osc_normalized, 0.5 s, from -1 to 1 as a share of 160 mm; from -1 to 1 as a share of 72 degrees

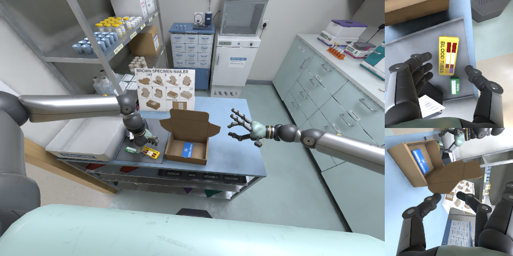R 524 -154 1043, 20 94 -28, 20 24 95, 30, tips 0 -25 145, 23 103 129, 0 23 147, -23 103 129. L 462 283 912, -1 1 -100, -94 35 1, 66, tips 0 42 145, 23 -42 147, 0 -41 147, -23 -41 147. Base. Head 5 52. Camera 129 6 1546, 62 5 -79, 8 -100 0

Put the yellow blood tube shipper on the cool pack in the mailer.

[0.002, 0.001, -0.001, 0.000, 0.000, 0.000, 0.53, 0.000, 0.000, 0.000, 0.000, 0.000, 0.000, 0.000, 0.000, 0.000, 0.000, 0.000, 0.000, 0.004, -0.001, -0.264, 0.000, 0.000, 0.000, -0.06, 0.000, 0.000, 0.000, 0.000, 0.000, 0.000, 0.000, 0.000, 0.000, 0.000, 0.000, 0.000, 0.000, 0.000, 0.000, 0.000, 0.000]
